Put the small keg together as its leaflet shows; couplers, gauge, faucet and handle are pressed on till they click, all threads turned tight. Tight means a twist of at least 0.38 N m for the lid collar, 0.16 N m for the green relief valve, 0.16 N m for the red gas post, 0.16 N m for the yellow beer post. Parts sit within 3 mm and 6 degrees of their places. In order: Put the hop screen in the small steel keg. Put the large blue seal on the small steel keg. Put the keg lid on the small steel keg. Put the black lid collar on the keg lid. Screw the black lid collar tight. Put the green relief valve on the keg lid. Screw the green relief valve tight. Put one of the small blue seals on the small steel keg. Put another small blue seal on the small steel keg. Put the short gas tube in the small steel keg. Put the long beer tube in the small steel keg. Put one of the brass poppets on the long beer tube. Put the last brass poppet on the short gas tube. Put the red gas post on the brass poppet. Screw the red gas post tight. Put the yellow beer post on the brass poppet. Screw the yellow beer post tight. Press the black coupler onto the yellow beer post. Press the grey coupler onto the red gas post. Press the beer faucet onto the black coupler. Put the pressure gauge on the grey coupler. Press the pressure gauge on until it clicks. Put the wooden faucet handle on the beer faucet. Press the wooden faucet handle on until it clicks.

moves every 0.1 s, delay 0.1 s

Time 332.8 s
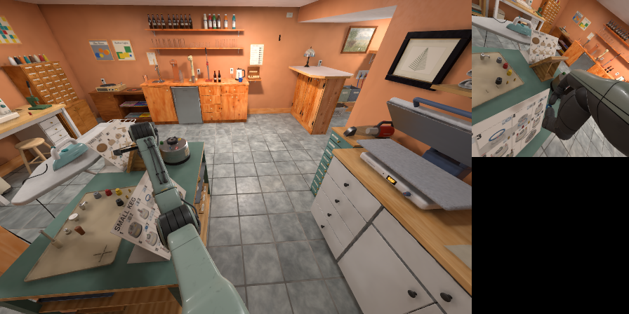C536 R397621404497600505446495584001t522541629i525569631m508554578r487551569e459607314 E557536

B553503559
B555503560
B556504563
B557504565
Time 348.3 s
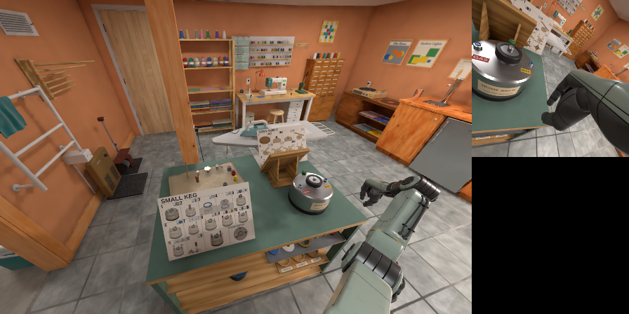C536 R654654376501600505524495597008t520537648i521575650m508553589r487548579e584615294 E557536

Rt500499501i500502501m500500501r500500501 B458502451
B456502449
B454502445
R500500500 B452503443
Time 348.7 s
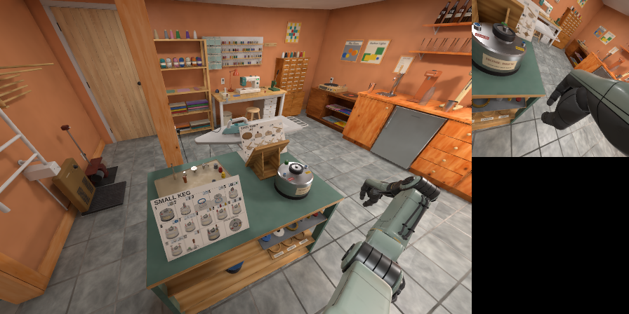C536 R654654376501600505525495597009t520536649i521576650m508552589r487548579e584615294 E557536

B450503440
B449503440
R499499500 B447503439
B446503436
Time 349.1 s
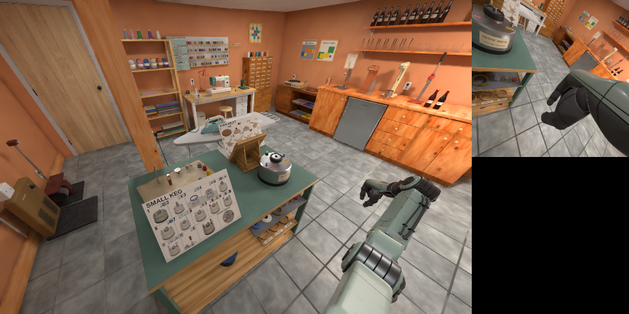C536 R654654376501600505525495597010t520536649i521576650m508553590r487548579e584615295 E557536

B445504434
B444504433
B443504434
B442504433
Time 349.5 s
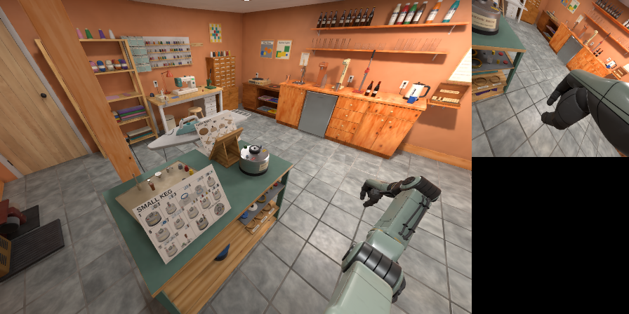C536 R654654376501600505525495597010t520536649i521576650m508553590r487548579e584615295 E557536

B442504432
B442504432
R500500500 B442504432
B442504431
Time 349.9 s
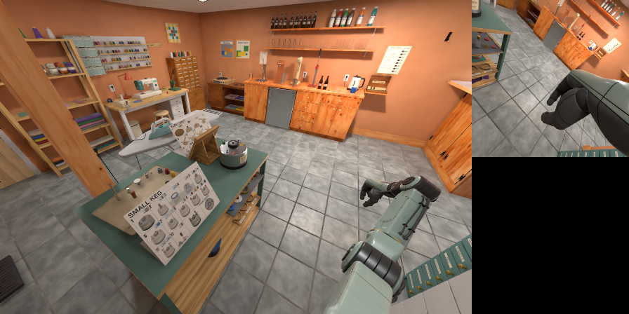C536 R654654376501600505525495597010t520536649i521576650m508553590r487548579e585615295 E557536

B441504431
B442504432
B443504432
B443505433
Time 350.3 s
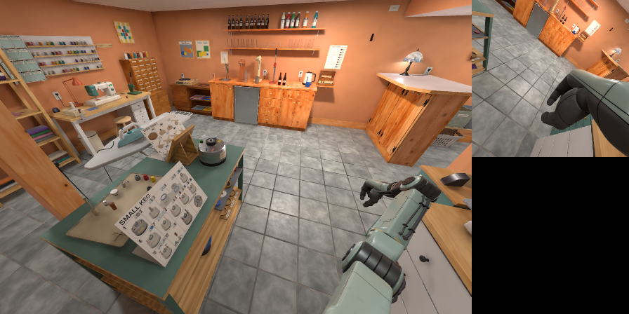C536 R654654376501600505525495597010t520536649i521576650m508553590r487548579e585615295 E557536

B444504434
B445504437
B446504438
B448504439
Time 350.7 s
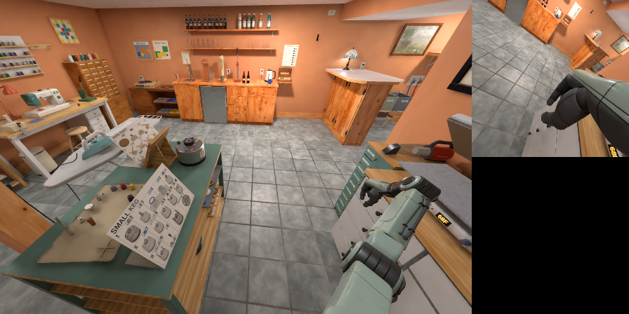C536 R654654376501600505525495597010t520536649i521576650m508553590r487548579e585615295 E557536

B450504442
B451504444
B452503448
R499500501 B454503451
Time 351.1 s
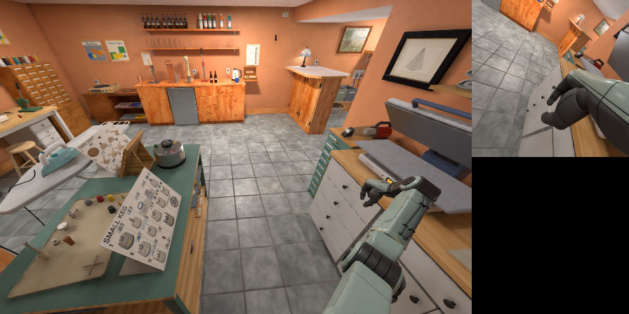C536 R654654376501600505525495597010t520536649i521576650m508553590r487548579e584615295 E557536

B456503452
B459502454
B461502459
B463502461
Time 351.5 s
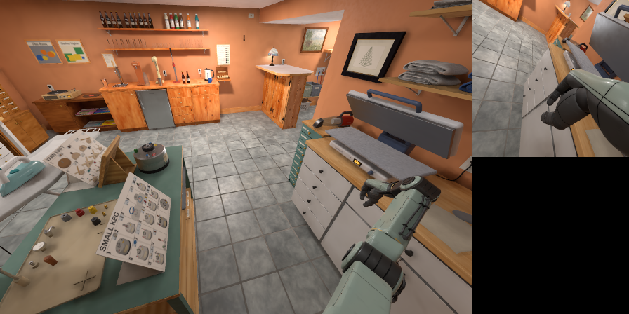C536 R654654376501600505525495597010t520536649i521576650m508553590r487548579e585615294 E557536

R499500501 B465502463
B468501467
B471501471
B474501473
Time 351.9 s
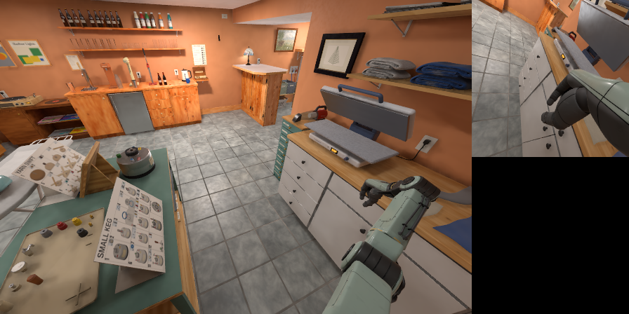C535 R654654376501600505525495597010t520536649i521576650m508553590r487548579e584615293 E557536

B477501476
B479501480
B482500483
R499500501 B485500486
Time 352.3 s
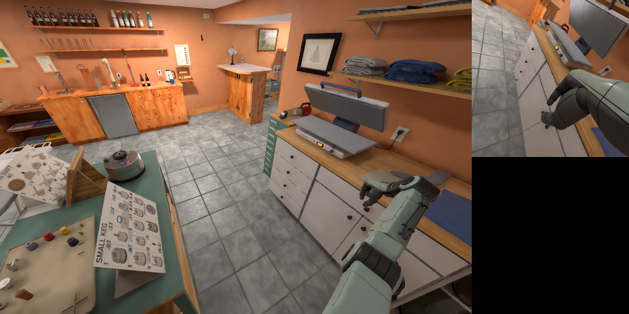C536 R654654376501600505525495597010t520536649i521576650m508553590r487548579e584615292 E557536

B488500487
B491500490
B494500493
B497500495
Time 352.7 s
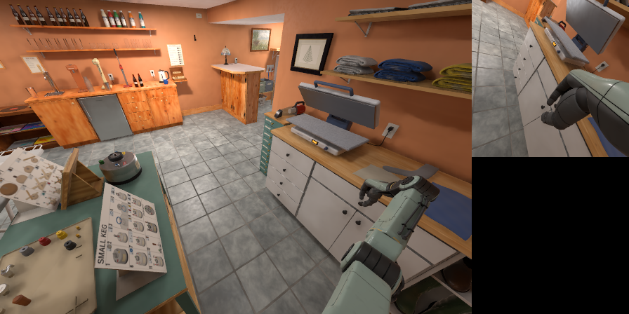C536 R654654376501600505525495597010t520536649i521576650m508553590r487548579e584615292 E557536

hold
hold
B499500500
B493500503
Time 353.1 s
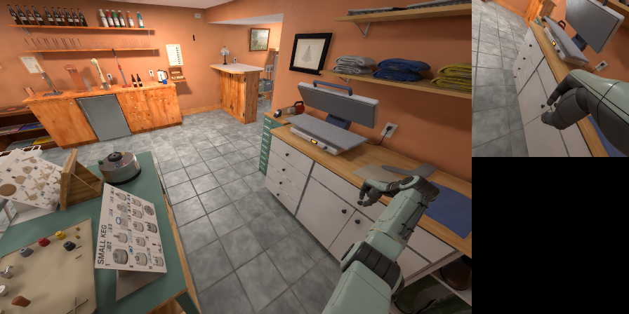C536 R654654376501600505525495597010t520536649i521576650m508553590r487548579e583615291 E557536

B484500508
B473500514
B464499521
R497497500 B456499525
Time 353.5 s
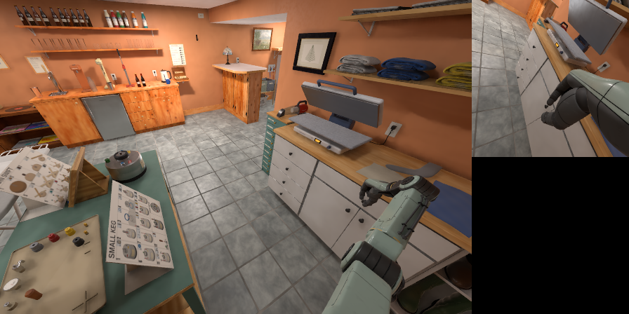C536 R653655376501600505525495597010t520536649i521576650m508553590r487548579e585615291 E557536

B450498526
R499500499 B445498527
B443498527
R500499499 B443498526
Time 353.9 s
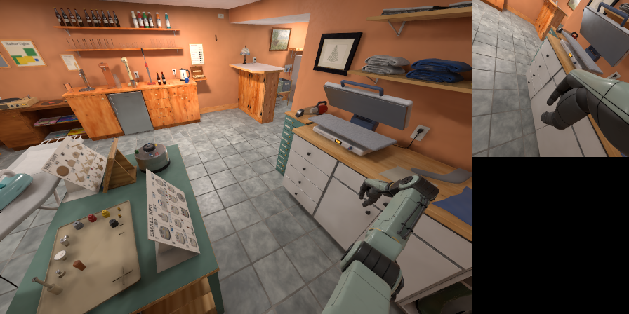C536 R653654376501600505525495597010t520536649i521576650m508553590r487548579e587615292 E557536

B446498525
B450498522
B457498518
R502501499 B464498514
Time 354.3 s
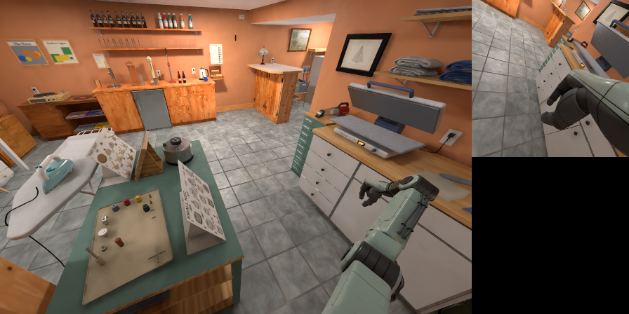C536 R654654376501600505525495597010t520536649i521576650m508553590r487548579e587615292 E557536

B474499510
B484499505
hold
hold
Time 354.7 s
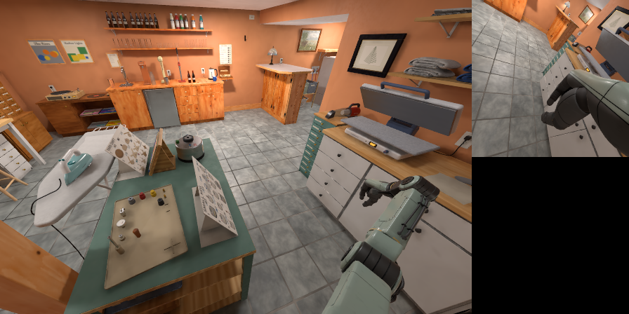C535 R654654376502600505525495597010t520536649i521576650m508553590r487548579e585615292 E557536

hold
hold
hold
hold
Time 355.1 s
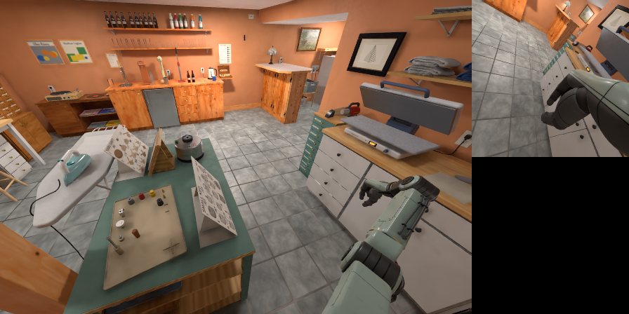C536 R654654376501600505525495597010t520536649i521576650m508553590r487548579e583615291 E557536

hold
hold
hold
hold
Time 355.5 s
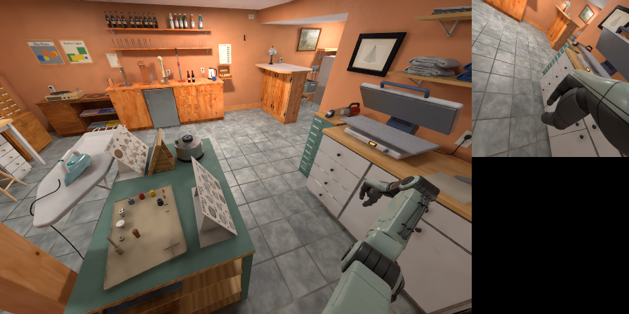C536 R654654376501600505525495597010t520536649i521576650m508553590r487548579e583615291 E557536

R484501495500498500500 B500500500
R469504490500496500500
R460507488500495500500
R456506487500494500500
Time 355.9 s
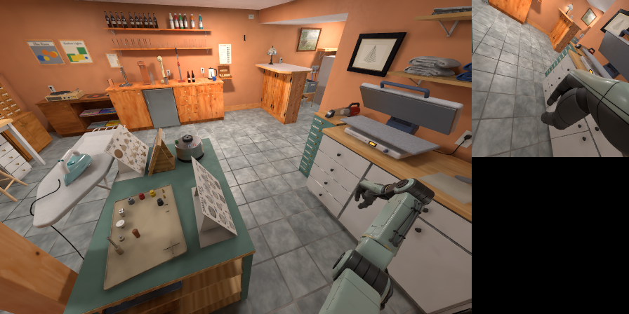C536 R645655373502600505521494598010t520536649i521576651m508553590r487548579e579623289 E557536

R453506486499493501500
R451506485499493501500
R449507484500493501500
R448507484500492501500
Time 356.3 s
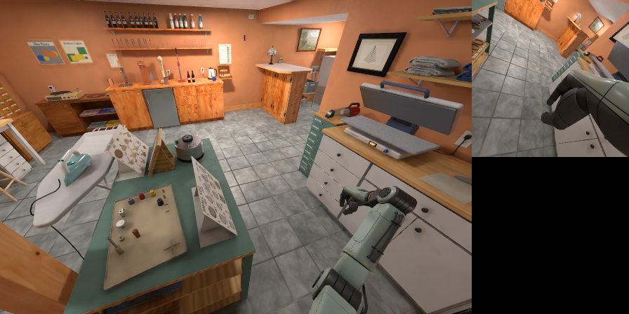C536 R624658367502600506511494599010t520536649i521576651m508553590r487548579e568639284 E557536

R448507484499492501500
R448506484499493502500
R448506484499493502500
R449506484499492501500
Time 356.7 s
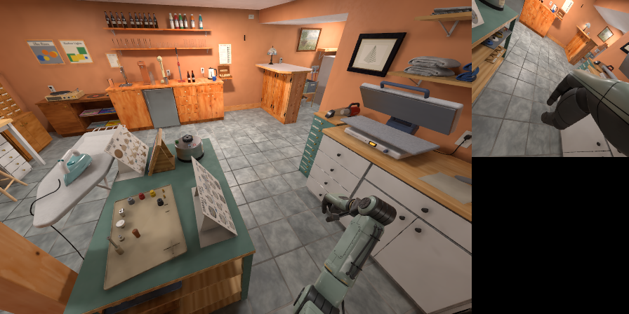C536 R601661360501600506501494600010t520536649i521576651m508553590r487548579e556652277 E557536

R449506484499492501500
R448506484499493501500
R448506484500493501500
R448505484500492501500
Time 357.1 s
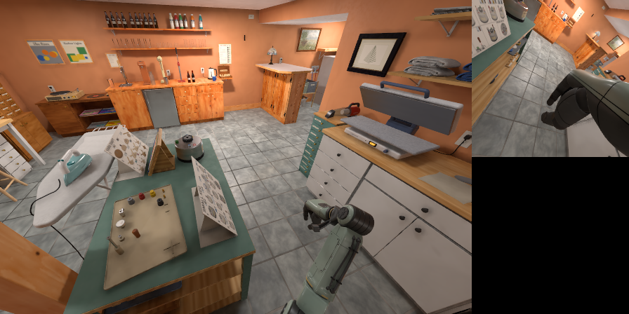C536 R579663353501600506490494599010t520536649i521576651m508553590r487548579e543660270 E557536

R448505484499492501500
R449505484499493501500
R449505484499493501500
R448505483499493501500
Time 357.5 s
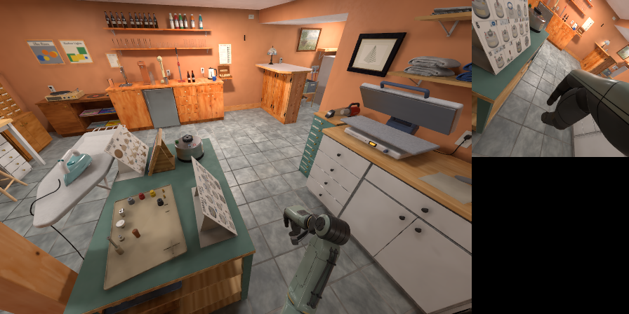C536 R556665345500600506479495598010t520536649i521576651m508553590r487548579e531666262 E557536

R448504483500493501500
R448504483500492501500
R448504484500492501500
R448504484500493501500
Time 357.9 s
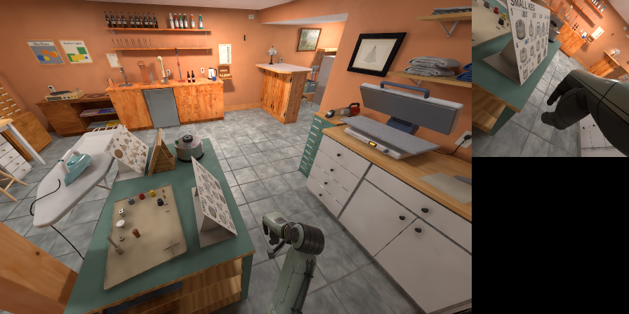C536 R533667338500600505468495595010t520536649i521576651m508553590r487548579e521670253 E557536

R449504484499493501500
R449503484499493501500
R448503485500493502500
R449504486500493502500
